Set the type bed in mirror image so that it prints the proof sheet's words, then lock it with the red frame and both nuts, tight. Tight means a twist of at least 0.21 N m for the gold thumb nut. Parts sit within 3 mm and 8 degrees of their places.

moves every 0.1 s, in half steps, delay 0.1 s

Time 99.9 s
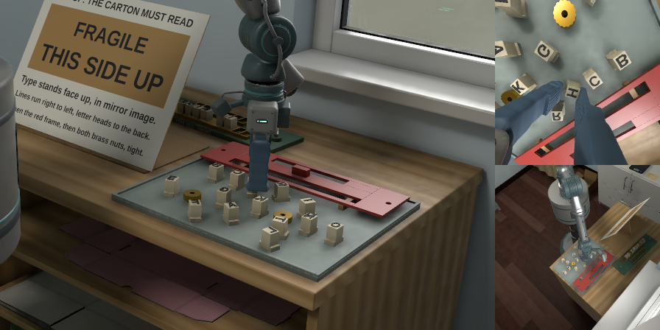C522 R516642566500600500504500600026e474492551

hold
R497498501500500500489
hold
hold
hold
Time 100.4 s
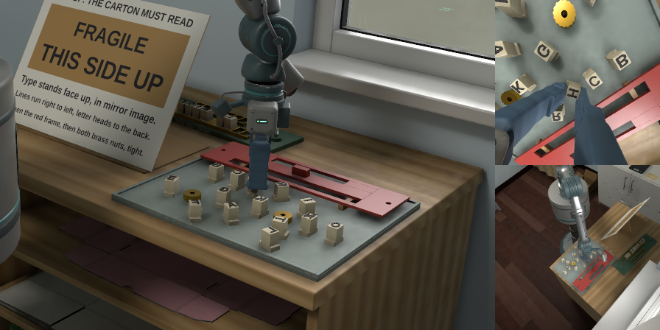C522 R515642566500600500504500600019e474492551

R498496499
R498486499500500500495
R497472501
R496458500
R497450503500502500500
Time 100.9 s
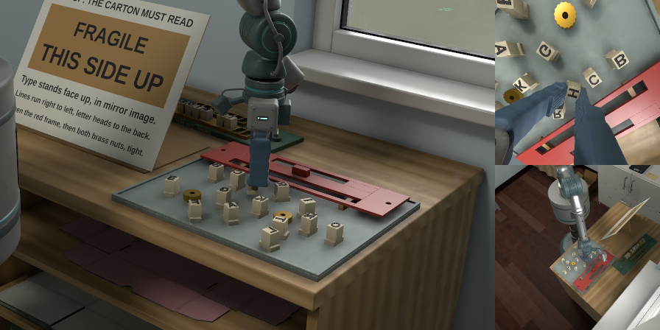C522 R515638566500600501504499600019e473489550

R501452518500506500500
R506460540500514500500
R513476574500524500500
R519488600500534500500
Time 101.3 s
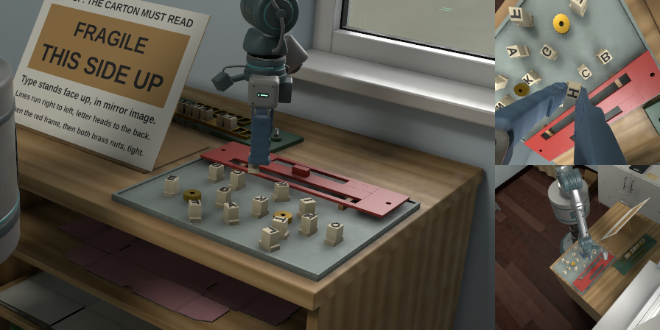C522 R516630571500600501510499599019e469485553

R520494621500540500500
R520496627501542498500
R512496630501542498500
R503496631503540499500
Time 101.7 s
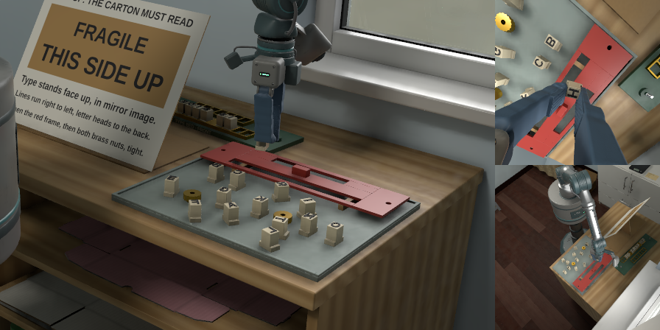C522 R521630598500600499541501591019e467493566

R488496630503536499500
R472498626503532499500
R455500616501526498500
R447504603501520498500
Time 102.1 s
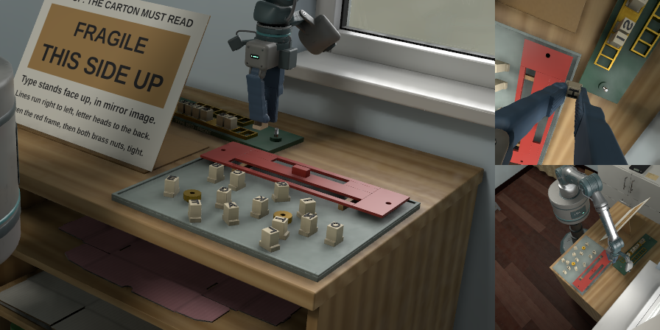C522 R518630621500600500559500581019e462500579

R453508580503514499500
R468516552503508499500
R485524524
R495530506
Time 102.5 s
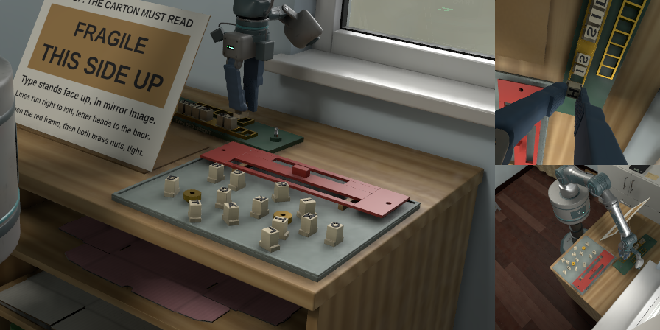C522 R510633636501600500566500575019e458505586

R499526497
R500516496
R499506497
hold
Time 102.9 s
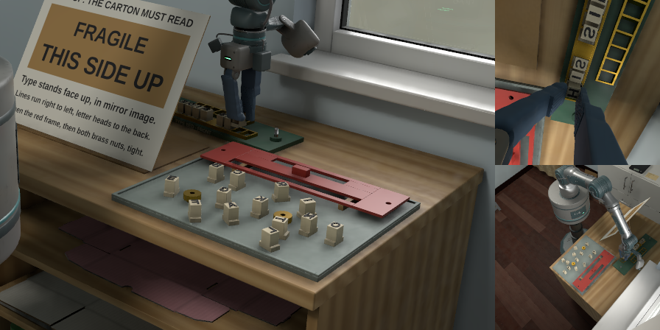C522 R510638636501600500566499575019e459508587

R499498497
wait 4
R499496497
hold
R500496496
hold
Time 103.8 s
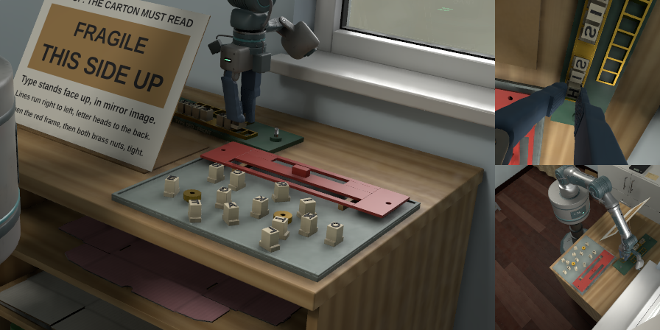C522 R511638636501600500566499575019e459508587

R499496497
hold
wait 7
R499500497
R498504499
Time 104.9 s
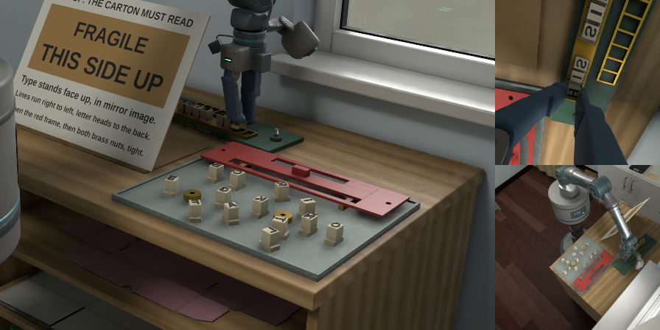C522 R510638636501600500566499575019e459508587

R498510499
R498514499
R499512497
R499508497
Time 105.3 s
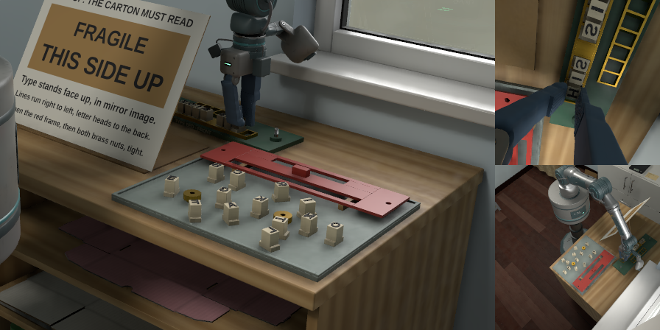C522 R511641636501600500566499575019e460510587

hold
hold
hold
R499496497500500500510
R499496497500500500507
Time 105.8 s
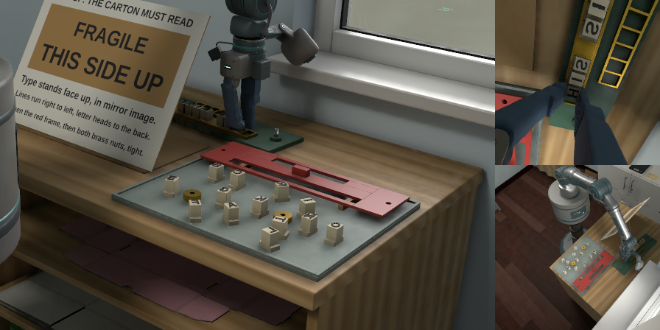C522 R510641636501600500566499575021e460510587

hold
hold
R498486499
R500466500
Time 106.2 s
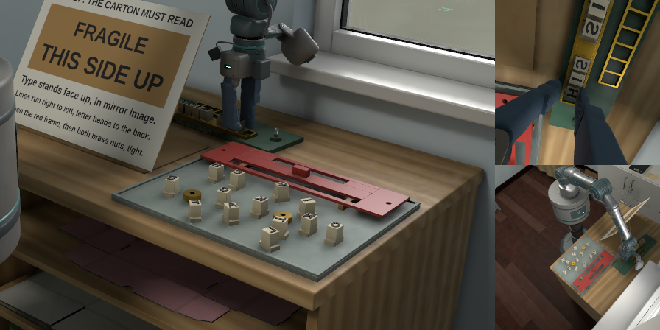C522 R511640636501600500566499575026e460510587

R504452491500504500500
R510456472500510500500
R519474443499520502500
R533486412500528500500
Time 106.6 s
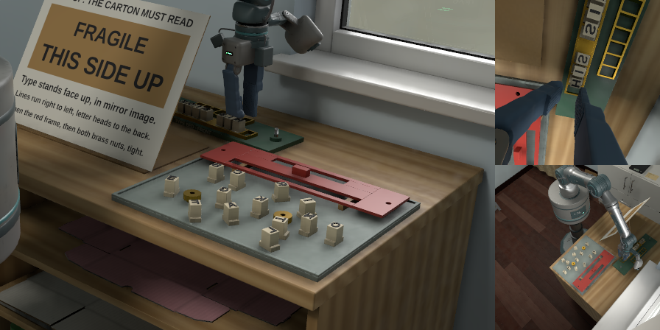C522 R513633631501600500571499571026e460503584

R538494386500536500500
R536494371500540500500
R528496368500542500500
R522498367500542500500
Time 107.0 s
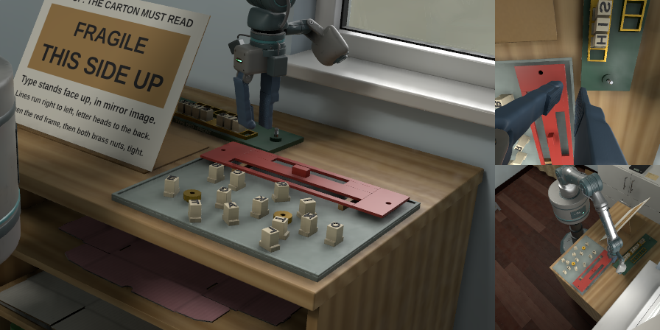C522 R520633607501600501587499549026e466496571

R518498368500542500500
R512498365497542501500
R510498364497540501500
R508498365498540499500
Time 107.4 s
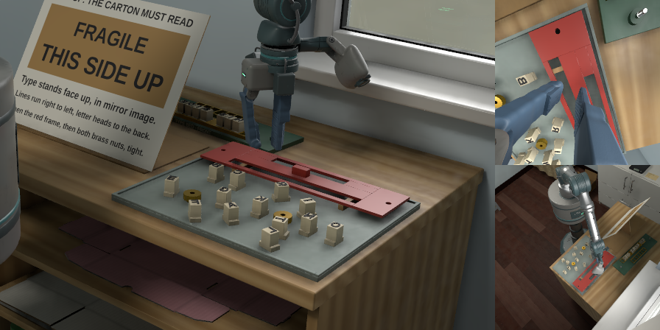C522 R523633577500600501598499519026e471490557

R505498366500540500500
R503498366497540501500
R503498366497540501500
R503498366498540499500
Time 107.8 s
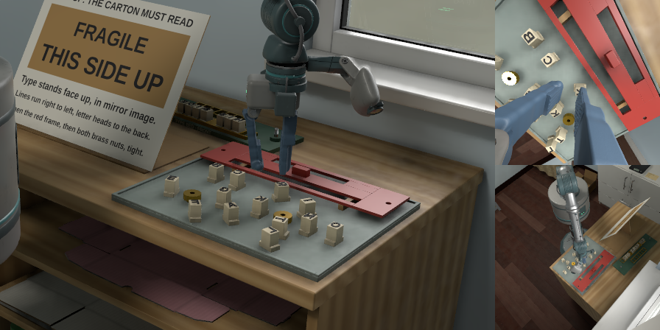C522 R524633550500600501600500490026e474487541

R503498370498540499500
R504500373498538499500
R502506392497534501500
R500512421497524501500
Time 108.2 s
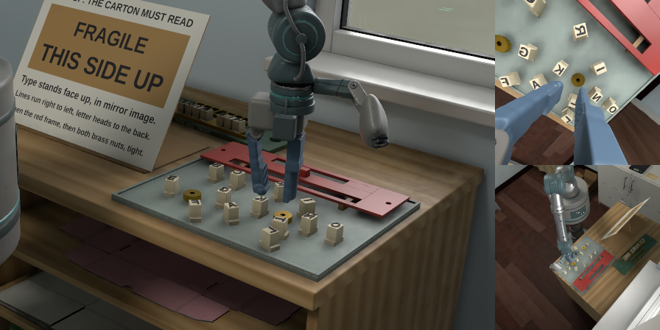C522 R525633528500600501595500467026e476486525

R500512456498514499500
R498506484
R497500497
hold
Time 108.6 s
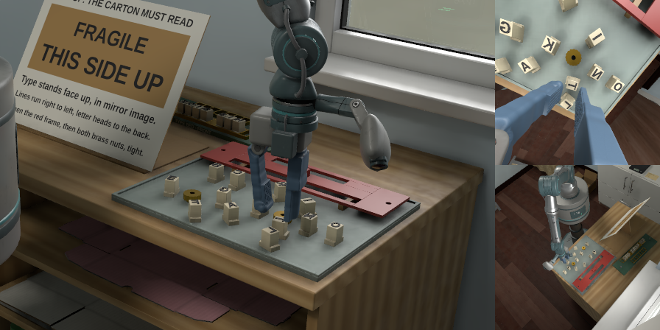C522 R525635523501600500592499461026e477487522

hold
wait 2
R497498503
hold
hold
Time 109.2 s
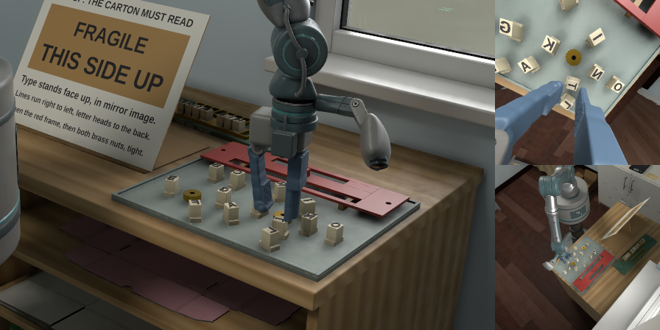C522 R525635523501600500592499462026e478487522

hold
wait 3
R497502501
R497508501
R497522501
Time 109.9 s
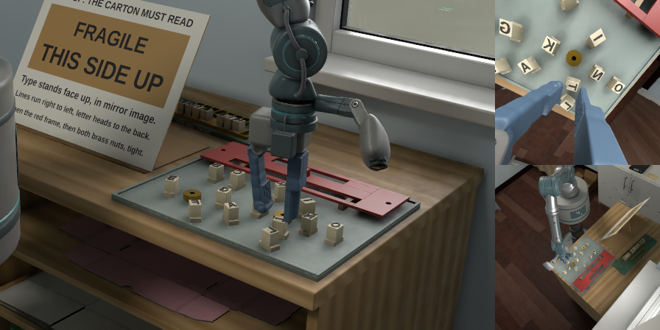C522 R525636523501600500592499462026e478488522

R497528501
R497526501
R497516501
hold
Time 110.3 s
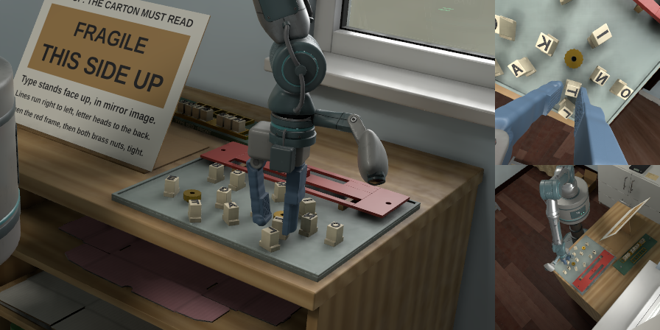C522 R525642523501600500592499462026e480492522

hold
hold
R496498500500500500489
hold
hold
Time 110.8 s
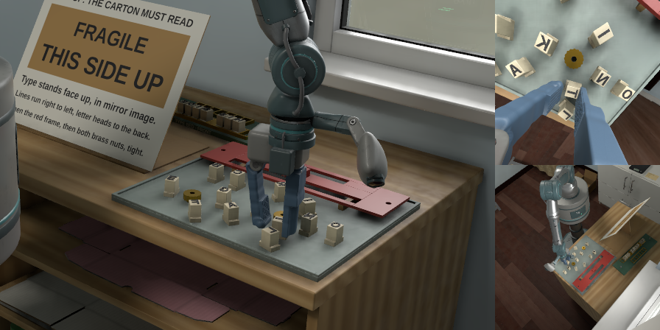C522 R525642523501600500592499462025e480492522

hold
hold
hold
R497490501500500500495
R497478501
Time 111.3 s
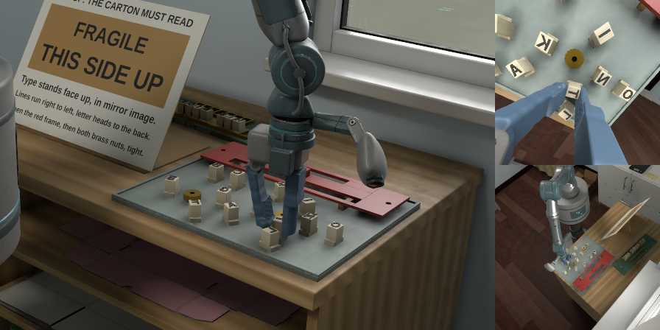C522 R525642523501600500592500462019e480492522

R497464501
R498454499
R497452512500496500500
R497454531500490500500
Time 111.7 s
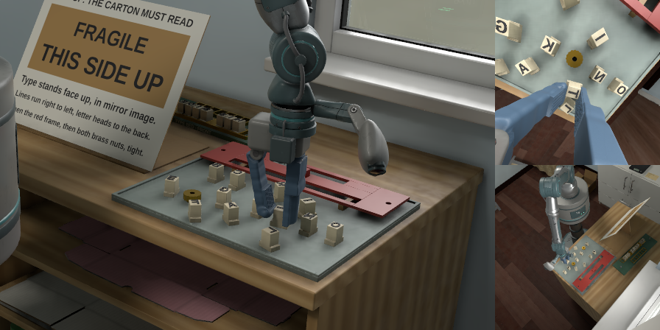C522 R525635523501600500592499462019e477486522

R492466567500480500500
R491480603500468500500
R488492630500458500500
R489496642500454500500
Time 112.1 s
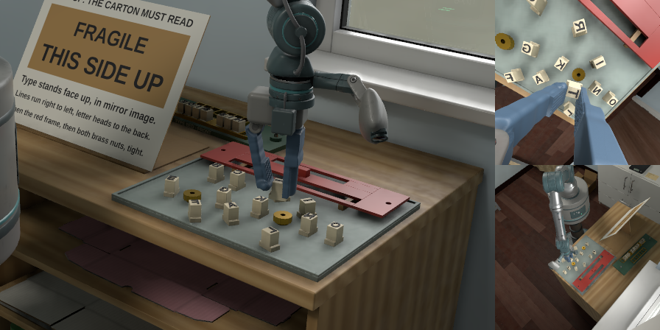C522 R524630538501600500597499478019e474484534

R489496642502454501500
R486498643502454501500
R486498643502454501500
R486498643503454499500
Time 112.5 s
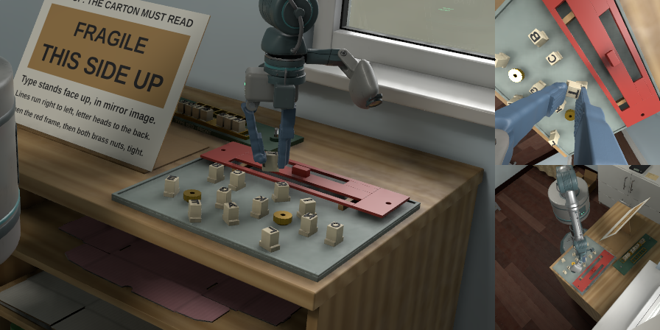C522 R522630567500600499599500510019e471487551

R486496643503454499500
R485498642503454499500
R484496644502454501500
R480498642502454501500
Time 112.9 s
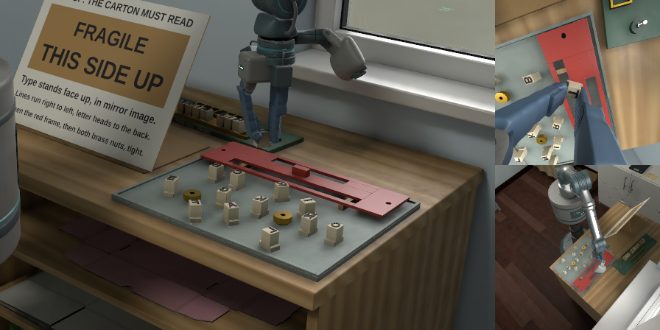C522 R520630599500600499589500545019e466492567

R479498640503454499500
R477502634503454499500
R479504616503462499500
R483512587502472501500
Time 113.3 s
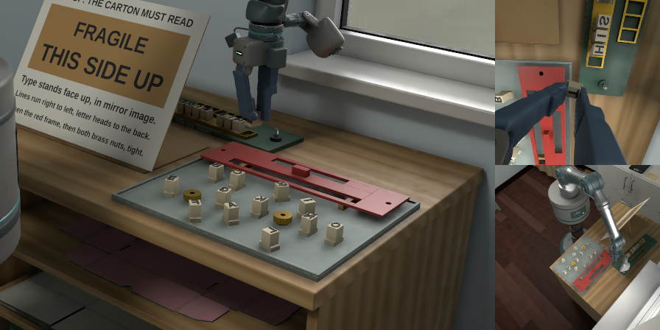C522 R516630623500600500573500568019e461501581

R489520550503484499500
R494530517
R499530502
R500522496
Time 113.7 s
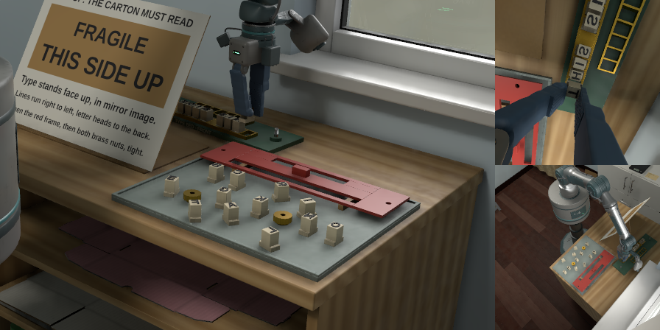C522 R514635633500600500566500575019e461507585

R501510498500500500500
R499502497
hold
hold
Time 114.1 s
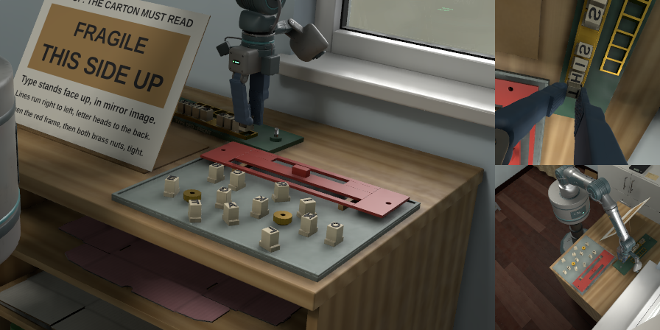C522 R514638633500600500566500575019e461509585

hold
hold
hold
R500496496
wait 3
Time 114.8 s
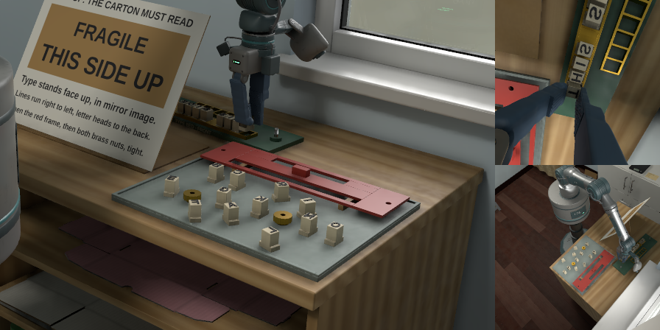C522 R515638632500600500566500575019e462508585

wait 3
R499500497
R501504498500498500500
R501510498
R499514497
R497512497
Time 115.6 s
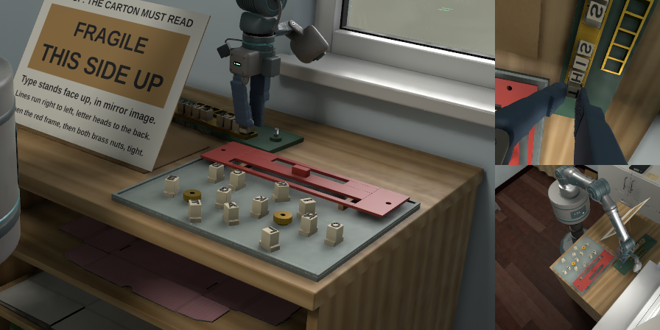C522 R515640632500600500565500576019e462510585

R497508497
hold
hold
hold
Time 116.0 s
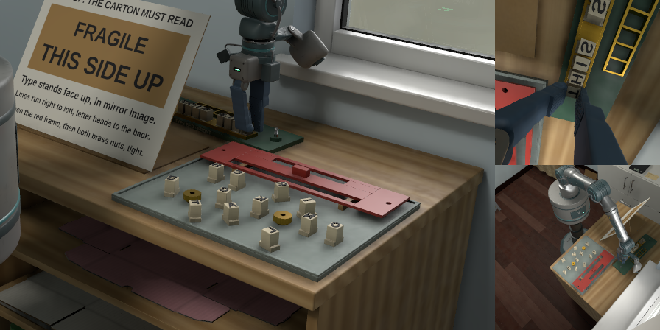C522 R515641632500600500565500576019e462511585

R498498499500500500510
R498498499500500500506
hold
R499496497
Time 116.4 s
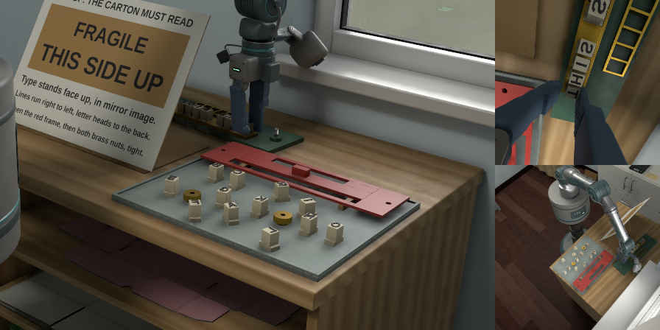C522 R515641632500600500565500576025e462511585

R499492497
R501474498
R502458496
R506454483500498500500
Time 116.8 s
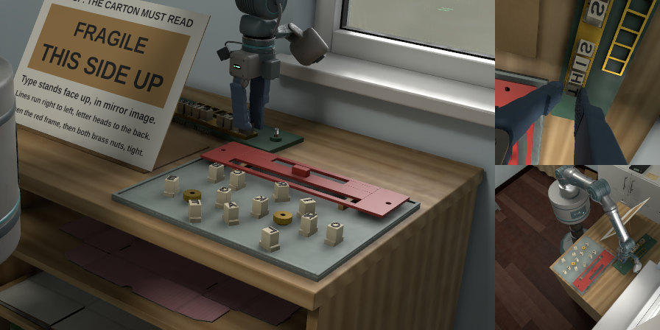C522 R515636632500600500565500576025e462508585

R513464462500494500500
R522480427500488500500
R528490399500482500500
R518496377500480500500
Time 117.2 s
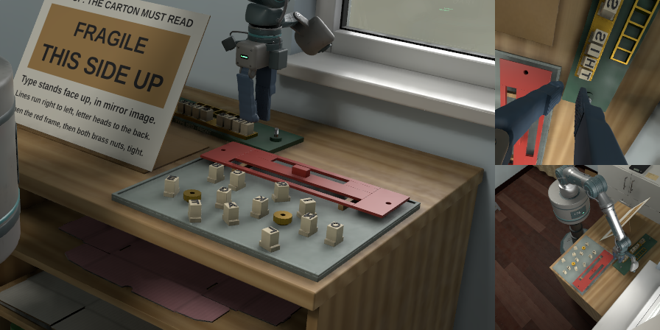C522 R519633620501600500559499580025e464501577

R501496371500478500500
R471496373500480500500
R447498382499480502500
R425498394499482502500
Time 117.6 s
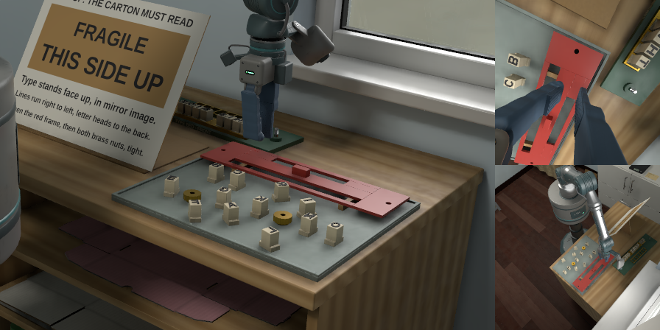C522 R513633592500600501546499589025e466490565

R412500402497484501500
R403498408497486501500
R399500411497486501500
R401502417499486502500
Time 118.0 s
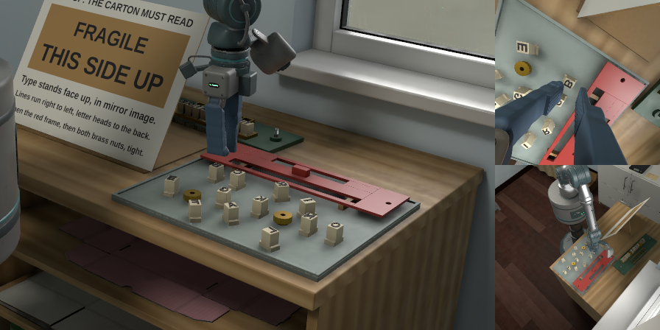C522 R494633574501600501536499593025e463480558

R407506423499488502500
R428510441499492502500
R450514460497494501500
R473510481
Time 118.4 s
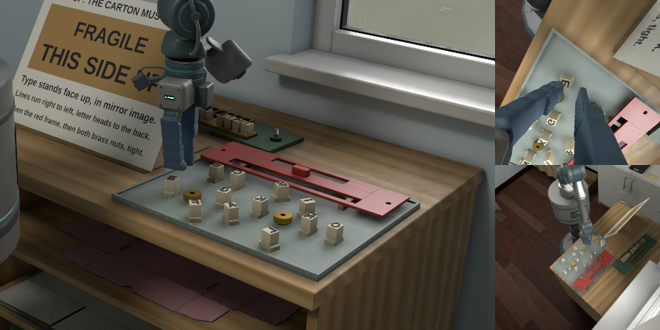C522 R481635563500600501530499595025e462477554

R490504493
R498498499
hold
hold
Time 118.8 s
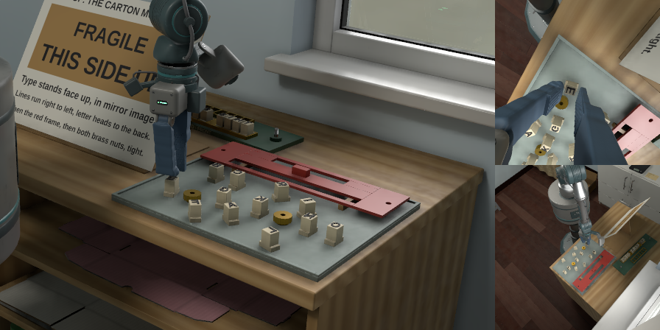C522 R481636563500600500531500595025e463478554

hold
hold
R497498501
hold
R497498501
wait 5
R499504497
R500512496
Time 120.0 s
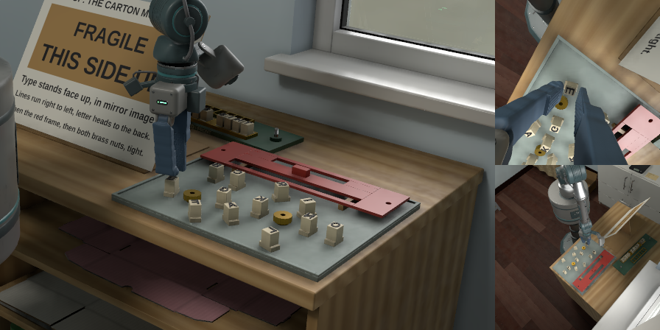C522 R481636563500600500530500595025e463478555

R500524496
R499532497
R496530498
R496518498
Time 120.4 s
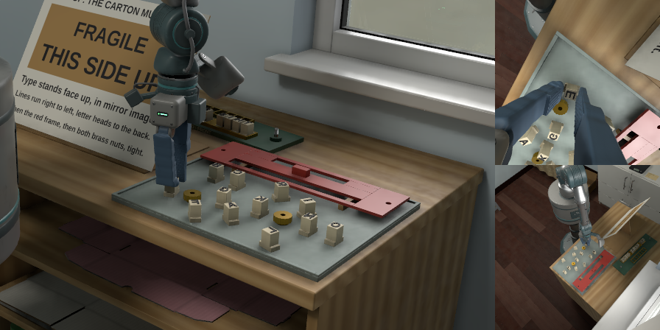C522 R481642563500600500531500595025e466483556

R496506498
hold
hold
R498498499502500501490
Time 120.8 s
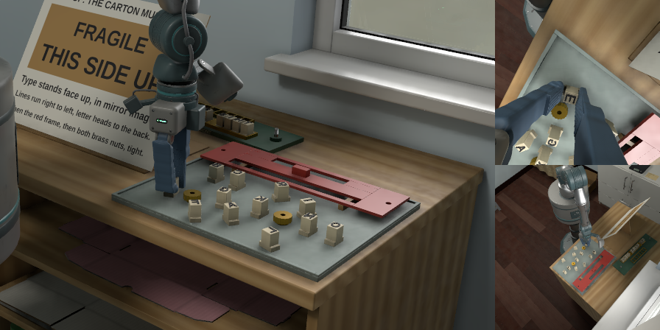C522 R481643562500600500530500595025e467484556

hold
hold
hold
R498496499
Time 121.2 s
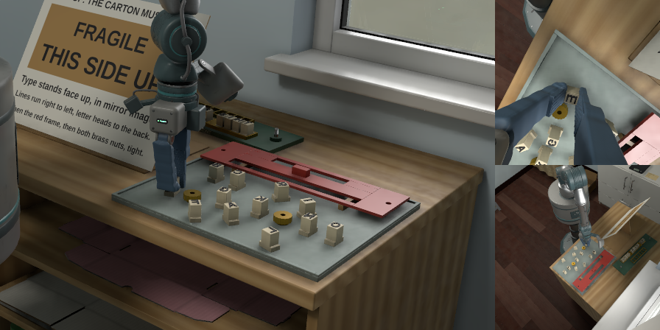C522 R481643562500600500530500595019e467484556

R498486499500500500495
R498472499
R498460499
R500452500
